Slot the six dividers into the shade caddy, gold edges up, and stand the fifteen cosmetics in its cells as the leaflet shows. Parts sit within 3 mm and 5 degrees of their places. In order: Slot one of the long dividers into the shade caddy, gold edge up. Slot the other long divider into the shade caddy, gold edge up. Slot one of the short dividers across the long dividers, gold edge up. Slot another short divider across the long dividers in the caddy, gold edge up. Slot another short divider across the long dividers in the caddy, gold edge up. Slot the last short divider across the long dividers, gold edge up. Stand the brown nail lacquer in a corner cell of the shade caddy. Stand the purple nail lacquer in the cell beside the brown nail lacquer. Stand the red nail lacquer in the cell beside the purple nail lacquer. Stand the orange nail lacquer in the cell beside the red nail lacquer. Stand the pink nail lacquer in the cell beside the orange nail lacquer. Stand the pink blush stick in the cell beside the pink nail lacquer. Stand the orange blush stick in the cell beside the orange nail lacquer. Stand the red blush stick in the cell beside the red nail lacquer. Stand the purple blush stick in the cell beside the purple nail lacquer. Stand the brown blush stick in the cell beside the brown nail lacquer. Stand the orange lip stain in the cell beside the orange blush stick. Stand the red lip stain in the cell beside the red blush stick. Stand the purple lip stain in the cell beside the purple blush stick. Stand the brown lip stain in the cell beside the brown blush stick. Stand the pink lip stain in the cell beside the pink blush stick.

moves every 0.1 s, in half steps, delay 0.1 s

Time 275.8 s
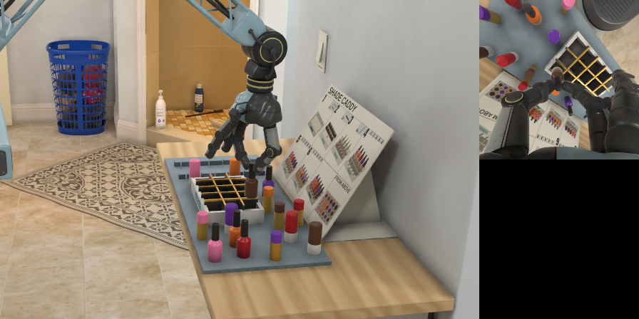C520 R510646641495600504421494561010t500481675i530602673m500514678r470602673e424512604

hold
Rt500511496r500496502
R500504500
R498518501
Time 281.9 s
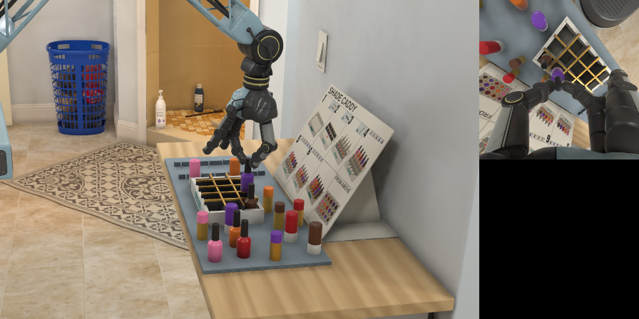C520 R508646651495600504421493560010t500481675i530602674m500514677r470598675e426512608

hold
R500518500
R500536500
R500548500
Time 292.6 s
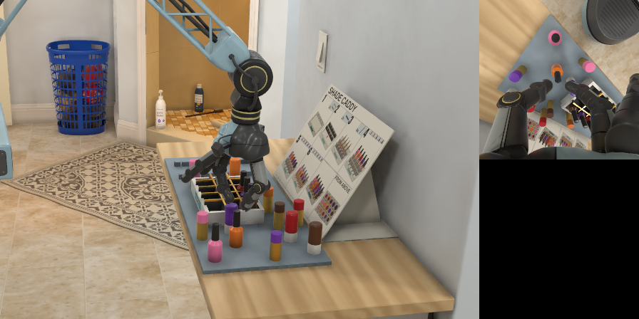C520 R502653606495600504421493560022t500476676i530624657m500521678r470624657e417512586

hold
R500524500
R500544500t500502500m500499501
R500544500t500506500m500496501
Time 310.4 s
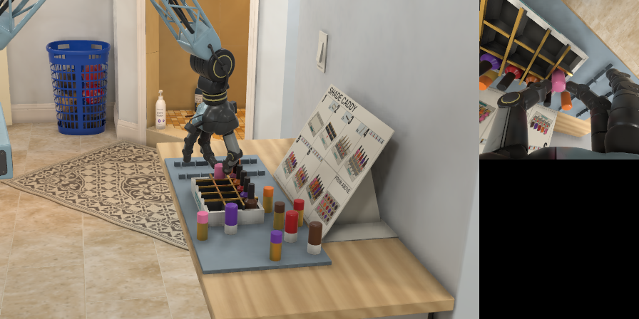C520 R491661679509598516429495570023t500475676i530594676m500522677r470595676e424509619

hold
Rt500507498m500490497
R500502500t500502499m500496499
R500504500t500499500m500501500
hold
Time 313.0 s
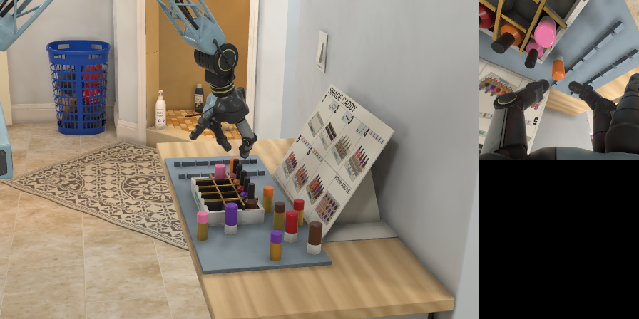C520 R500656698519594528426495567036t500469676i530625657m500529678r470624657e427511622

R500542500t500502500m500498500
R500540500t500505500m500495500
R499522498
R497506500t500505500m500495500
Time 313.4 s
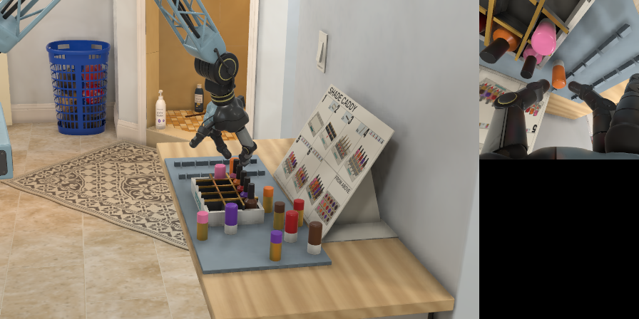C520 R500662698519594528426495567033t500471676i530625657m500527678r470624657e430514623

Rt500501500m500498500
Rt500505499i500498501m500492498r500497503
R500496500t500509497i500494505m500486495r500493506
R500480500t500511496i500493506m500483494r500493506
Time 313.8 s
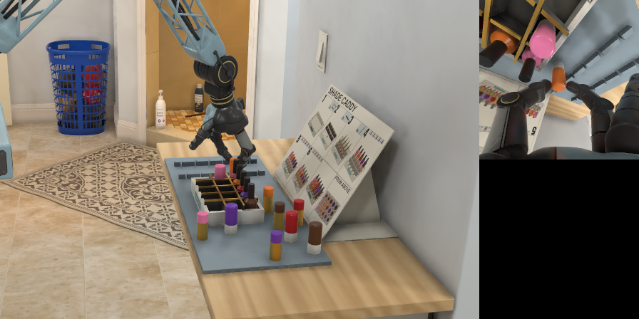C520 R500663698519594529426495567026t500474676i530624658m500523678r470624657e430514623

R500456497t500511496i500492506r500492506
R499428493500498500500t500512496i500492506m500484494r500492506
R496410485i500492506r500492506
R492404471500496500500i500492505r500492505
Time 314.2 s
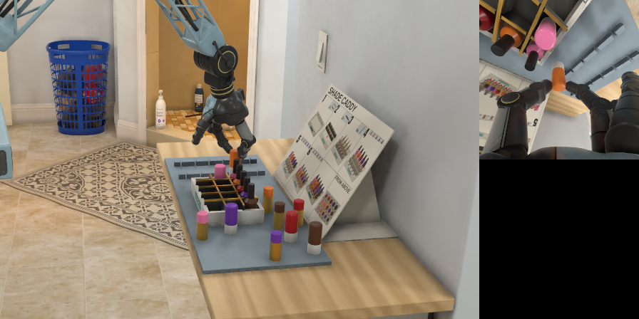C520 R500657697520594528425495566023t500475675i530616664m500522677r470616664e426510621

R488410453500494500500i500492505r500492505
R484430430500490500500i500492505r500492505e438464453
R480458413501488502500i500492505r500492505e440466461
R478498410501488502500
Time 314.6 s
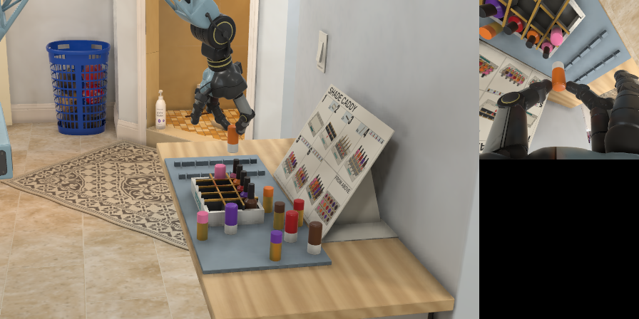C520 R497637688519594529422496563023t500476675i530605671m500522677r470605671e413501611

R479530414501488502500
R485554435
R491558461498496501500
R494550487
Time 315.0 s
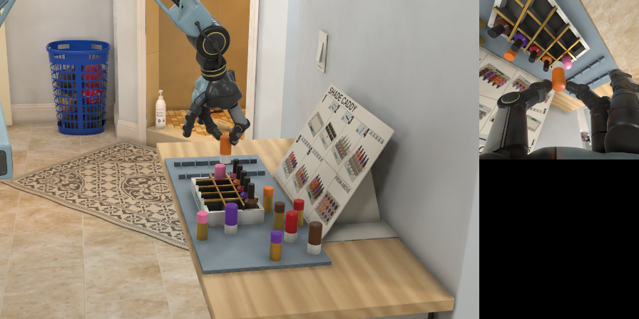C520 R493641670516594531418495557023t500476675i530600675m500522677r470600675e409501601

R499538496
R500520497500500500500
hold
hold
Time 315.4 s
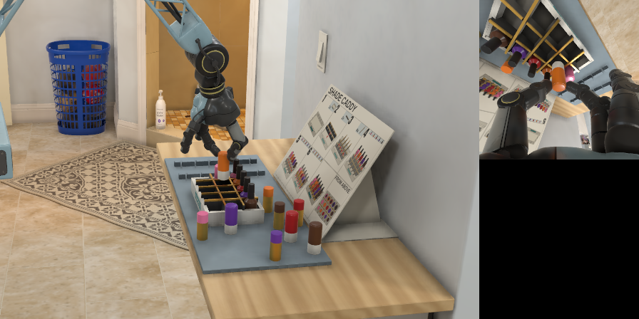C520 R493649669515594531417495556023t500476675i530599675m500522677r470599675e414505600

hold
R500500500
R500510500
R498526501
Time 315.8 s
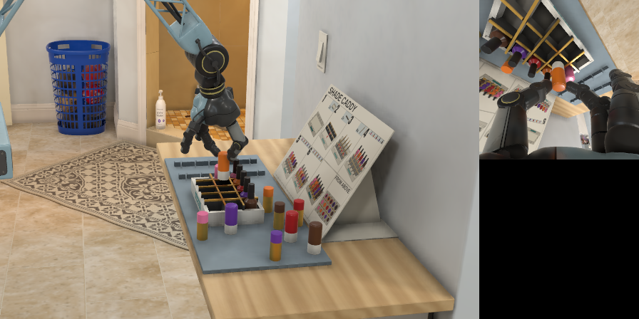C520 R493649669516594531417495556023t500476675i530599675m500522677r470599675e414505600

R498542501
R500550500
R500546500
R498532501
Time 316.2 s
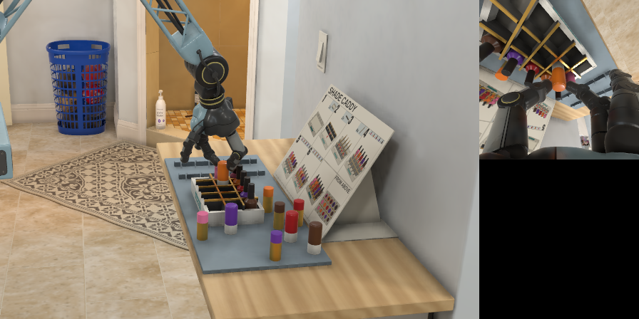C520 R493657669515594531417495556023t500476675i530599675m500522677r470599675e419508600

R499518498
hold
R500500500
hold
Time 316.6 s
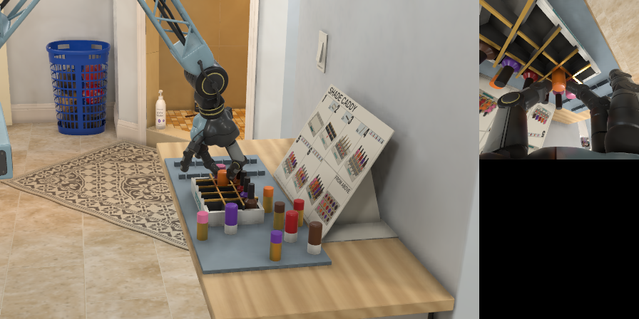C520 R493661668516594531417495556023t500476675i530599675m500522677r470599675e422510601

hold
R500502500t500505498m500491497
R500504500t500501500m500499500
Rt500499500m500501500
hold
Rt500499500m500501500
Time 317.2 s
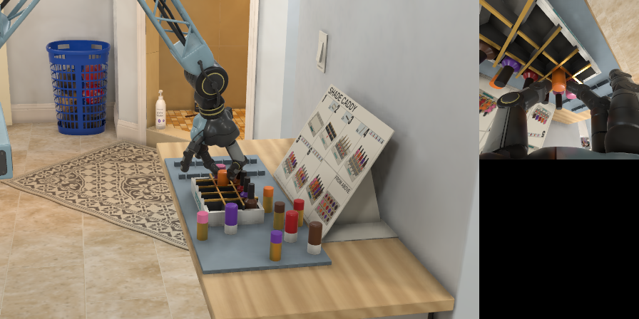C520 R493662669516594531417496556025t500475675i530599675m500523678r470599675e422510601

Rt500499500
R498494501t500498500m500502500
R500484500t500498500
R502466499m500501500
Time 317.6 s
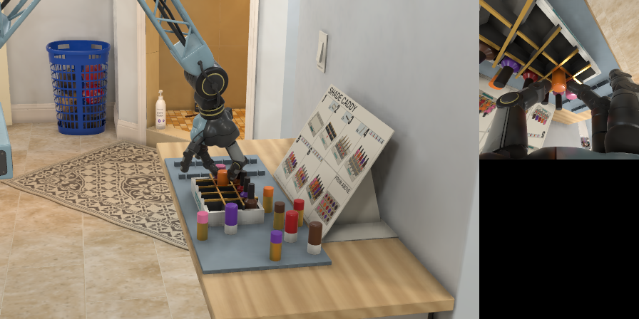C520 R493662669516594531417495556028t500473675i530599675m500524678r470599675e422510601

R506450492t500498500i500508495m500501500r500508495
R522438469500504500500t500497500i500514491m500503500r500514491
R538436446500508500500i500515490r500519487
R556450423500510500500i500515489r500515490e477494465
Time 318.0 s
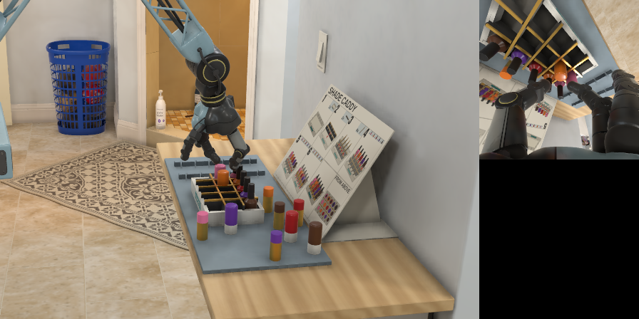C520 R494652666516594530418496557032t500471676i530606671m500526678r470606671e416507599

R563474413500512500500i500512490r500512491e492510462
R568494406501514502500i500509493m500501500e507522458
R566506404501514502500r500504497
R568512406500512500500i500503498
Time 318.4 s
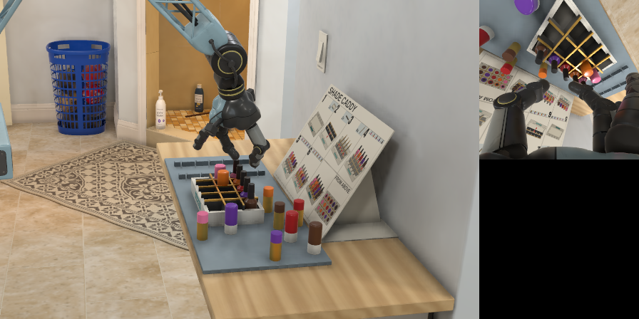C520 R507645649518594529423495564036t500469676i530622659m500528678r470622659e414508591

R566520410499512498500
R564524411499512498500r500501499
R561526414499512498500
R556528423499512498500
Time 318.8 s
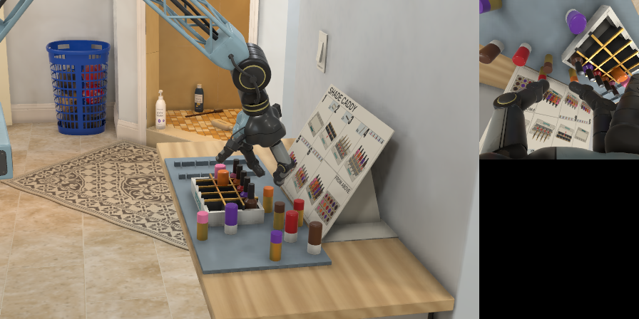C520 R521649630520594528429495570036t500469676i530625657m500529678r470623658e419516582

R546528436499510498500r500502498
R531524456500506497500
R522520469499504498500
R510512484
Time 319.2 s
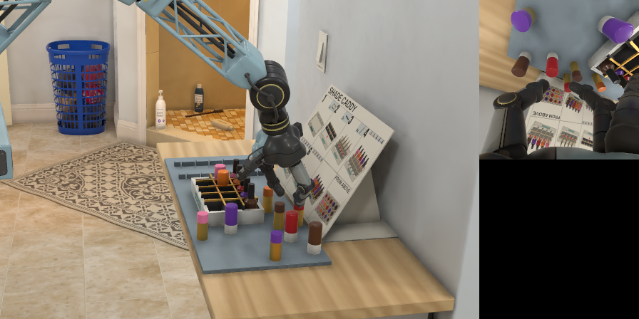C520 R530654617522594526433495574036t500469676i530625657m500529678r470623658e424524576

R505504496
hold
hold
R500522503
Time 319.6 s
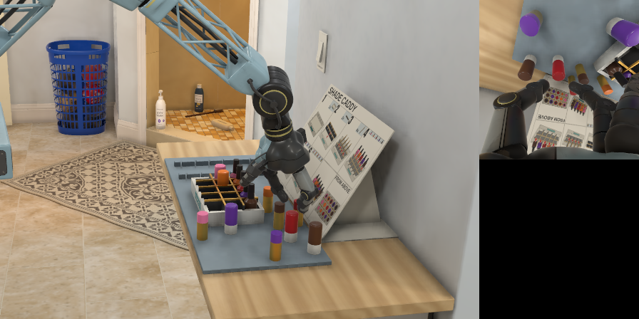C520 R532656614523594526434495575036t500469676i530625657m500529678r470623659e425525576

R500542503t500501500m500499500r500502498
R498542501t500504500m500495500
R499522498
R499506498t500504500m500495500
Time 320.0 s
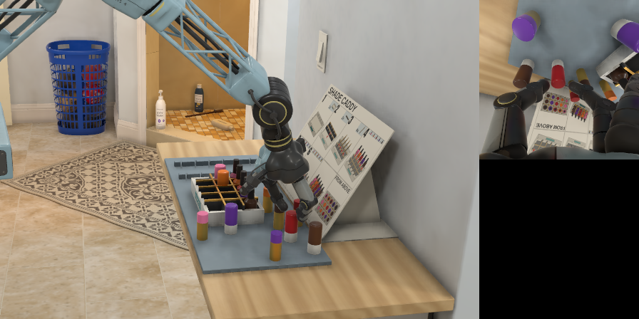C520 R532662614523594526434495575034t500470676i530625657m500528678r470622659e427528576

Rt500504500m500496500
Rt500502500m500497499r500502498
R498496501t500506498i500497503m500491497r500499500
R497480503t500509497i500493506m500485495r500496503
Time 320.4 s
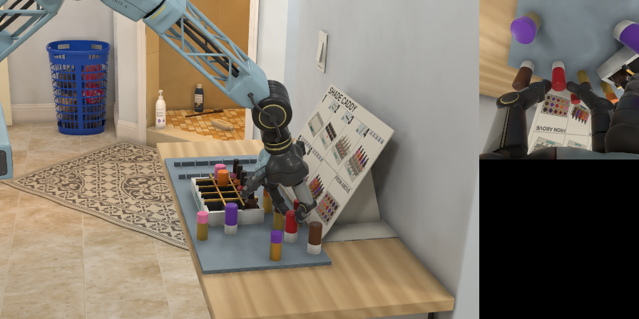C520 R532663614523594526434496575026t500474676i530625657m500523678r470622660e428529575

R497458505t500511496i500491508m500484494r500493505
R487432516500498500500i500492506m500484495r500494504
R476418530502496499500t500511497i500492506r500496503
R463416546500492500500i500493505
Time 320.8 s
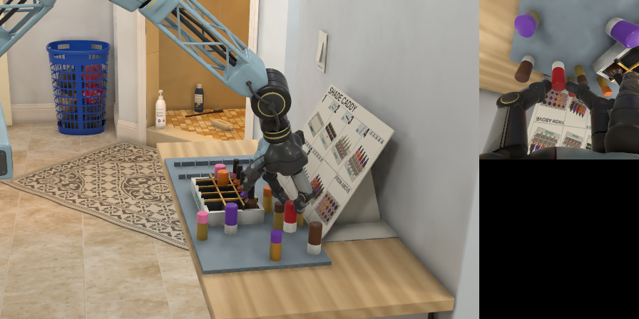C520 R531655615523594526434496575023t500475675i530616664m500521677r470610669e424524577

R450426556500490500500m500484494r500501499
R445438566501488502500
R440448572501488502500
R437460578501486502500e464456535
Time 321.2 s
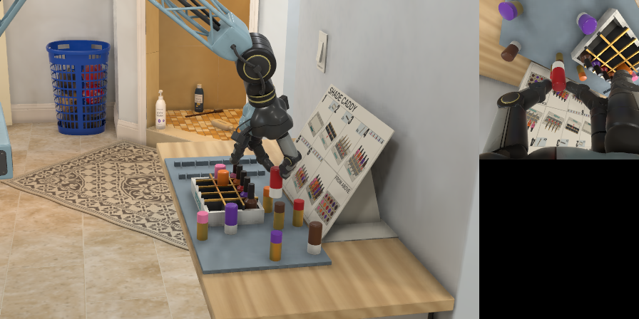C520 R523641625522594527430496571023t500475675i530607671m500522678r470607671e414512581

R434472580500486500500i500502499e467460535
R433486583501486502500e473470530
R434500580501486502500e482480525
R438520576501486502500
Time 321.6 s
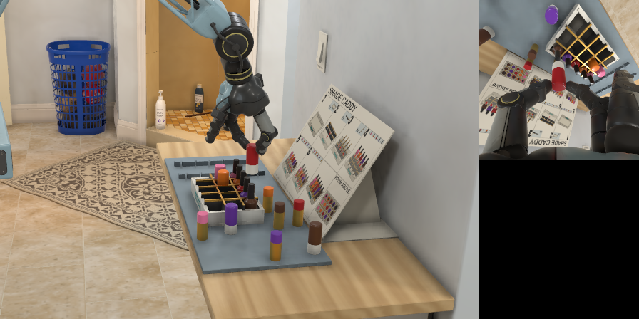C520 R508634643519594529423496564023t500475675i530607671m500522678r470603673e406503589

R444538567501488502500
R461554547501492502500
R477558529500494500500
R489550512
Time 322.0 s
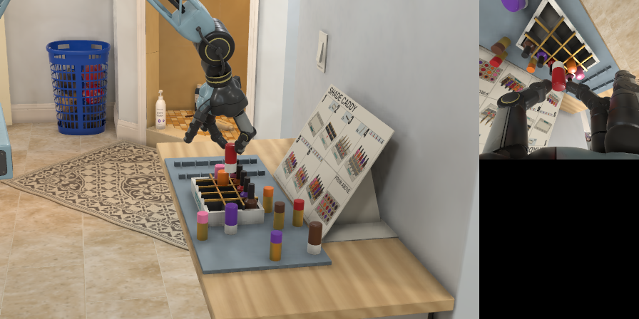C520 R496641657516594531418496557023t500475675i530608670m500522678r470603673e407503593

R494538505
R497520500
hold
hold
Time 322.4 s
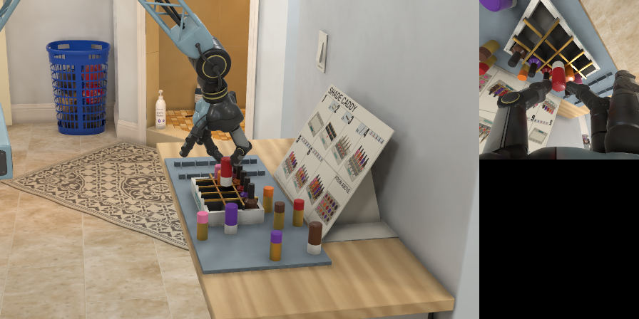C520 R495649659516594531417496556023t500475675i530608670m500522678r470603673e412506593

hold
hold
R501518502
R500536500
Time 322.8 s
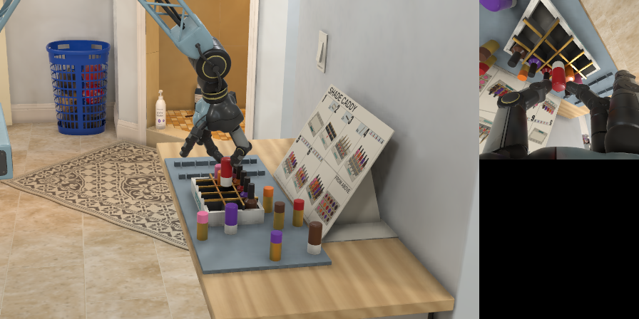C520 R495649659516594531417496556023t500475675i530608670m500522678r470603673e412506593

R500550500
R500548500
R498538501
R500524500
